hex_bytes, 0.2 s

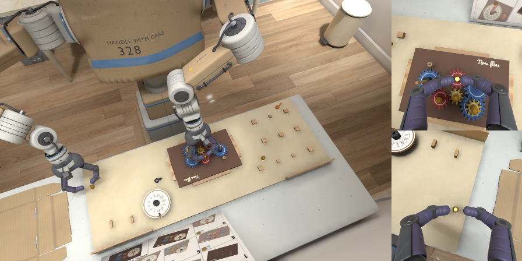R -392 780 172, 29 86 -41, -82 0 -57, 23, tips 0 -20 130, 0 19 131. L 24 767 272, 26 87 -42, -86 0 -51, 8, tips 0 13 130, 0 -11 131. Base. Camera 1651, -2 90 44, 100 2 0

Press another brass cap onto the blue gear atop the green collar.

800800800800800800D288008008008008008008027FA802800800800FFF800800800800800800800800800
